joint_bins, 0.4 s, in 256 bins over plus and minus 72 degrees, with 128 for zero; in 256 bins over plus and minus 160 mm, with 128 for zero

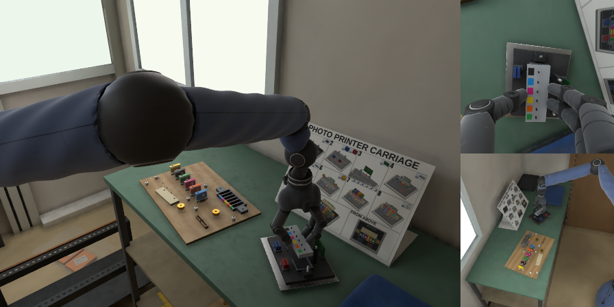R joints 65 137 -95 84 -66 18 144, -119 -1057 87, 0 -7 -100, -23 -97 7, 34, tips 0 -29 176, 15 27 178, -15 28 178. Torso joints 627. Base. Camera -692 -567 736, 79 -39 -47, -45 -89 -1

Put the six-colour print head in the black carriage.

131 127 124 127 130 125 132 32 128 128 128 128 128 128 128 128 128 128 128 128 128
